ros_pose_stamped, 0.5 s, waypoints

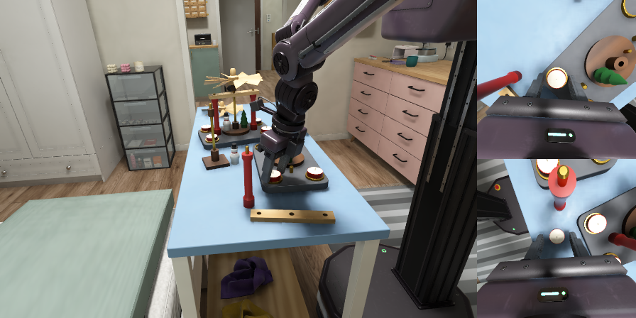R 357 -236 879, 5 25 -97, 99 -17 0, 52. L 481 99 864, 16 -20 -97, -77 -64 1, 49. Base. Camera 595 684 1193, -5 -90 -44, -100 7 -4
right_pose: {position: {x: 0.3565, y: -0.2358, z: 0.8790}, orientation: {x: -0.759, y: -0.638, z: -0.099, w: 0.082}}
right_gripper: {position: 0.0520}
left_pose: {position: {x: 0.4809, y: 0.0991, z: 0.8638}, orientation: {x: 0.899, y: -0.419, z: 0.119, w: 0.058}}
left_gripper: {position: 0.0489}
base: {forward: 0.0000, left: 0.0000, turn_left: 0.000}

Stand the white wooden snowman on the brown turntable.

right_pose: {position: {x: 0.3564, y: -0.2353, z: 0.8793}, orientation: {x: -0.759, y: -0.638, z: -0.099, w: 0.082}}
left_pose: {position: {x: 0.5005, y: 0.0679, z: 0.9051}, orientation: {x: 0.913, y: -0.383, z: 0.129, w: 0.057}}
left_gripper: {position: 0.0429}
base: {forward: -0.0001, left: -0.0001, turn_left: 0.000}
